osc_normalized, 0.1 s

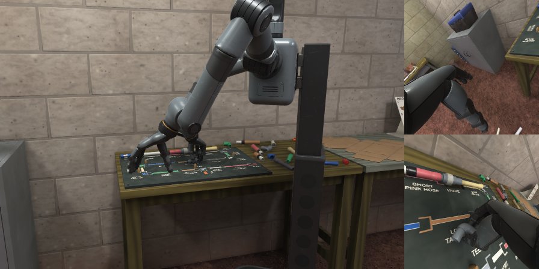R 418 -124 32, 0 0 -100, -27 -96 0, 18, tips 17 28 123, 25 63 124, 6 63 124, -13 40 62. L 386 451 180, 0 1 -100, -99 -13 0, 96, tips 17 13 122, 29 -106 123, 6 -107 125, -18 -107 121. Base. Camera -73 1428 543, 28 -93 -23, -96 -28 0

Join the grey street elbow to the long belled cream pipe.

[-0.007, -0.020, 0.066, 0.000, 0.000, -0.021, 0.92, 0.000, 0.000, 0.000, 0.000, 0.000, 0.000, 0.000, 0.000, 0.000, 0.000, 0.000, 0.000, 0.000, 0.000, 0.000, 0.000, 0.000, 0.000, -1.00, 0.000, 0.000, 0.000, 0.000, 0.000, 0.000, 0.000, 0.000, 0.000, 0.000, 0.000, 0.000, 0.000, 0.000, 0.000]
